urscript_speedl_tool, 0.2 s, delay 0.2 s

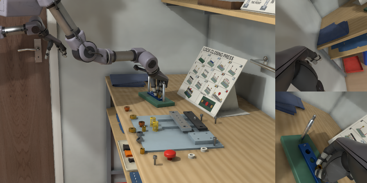R 107 545 1921, 1 100 5, 58 -4 81, 7, tips 14 37 124, 22 60 125, 5 58 125, -12 42 56, -28 40 51. L -478 415 2237, 0 100 0, -82 0 -57, 96, tips 15 12 123, 26 -105 124, 5 -106 125, -16 -106 122, -40 -102 103. Base. Camera 589, 0 27 96, 100 -1 0

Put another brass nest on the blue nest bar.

speedl(in_tool([0.000, 0.000, 0.000, 0.00, 0.00, 0.00]), a=5) # right
rq_move(228) # right
set_thumb([0.000, 0.000, 0.000]) # right
set_index([0.000, 0.000, 0.000]) # right
set_middle([0.000, 0.000, 0.000]) # right
set_ring([0.000, 0.000, 0.000]) # right
set_little([0.000, 0.000, 0.000]) # right
speedl(in_tool([0.000, 0.000, 0.000, 0.00, 0.00, 0.00]), a=5) # left
rq_move(0) # left
set_thumb([0.000, 0.000, 0.000]) # left
set_index([0.000, 0.000, 0.000]) # left
set_middle([0.000, 0.000, 0.000]) # left
set_ring([0.000, 0.000, 0.000]) # left
set_little([0.000, 0.000, 0.000]) # left
set_base([0.000, 0.000, 0.00])
